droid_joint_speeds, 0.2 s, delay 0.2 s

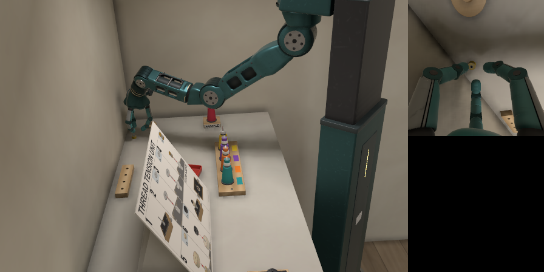R joints -20 46 59 -22 -68 -138, 668 184 49, 8 10 -99, -95 32 -5, 30, tips 0 -23 153, 20 12 153, -20 12 152. Torso joints 611. Base. Camera -536 1158 822, 58 -66 -48, -77 -63 -6

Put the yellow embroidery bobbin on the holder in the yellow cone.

[-0.02, 0.06, -0.20, -0.03, 0.12, 0.07, 0.79, 0.000, 0.000, 0.000, 0.000, 0.000, 0.000, 0.000, 0.000, 0.000, 0.000, 0.000, 0.000, 0.00]
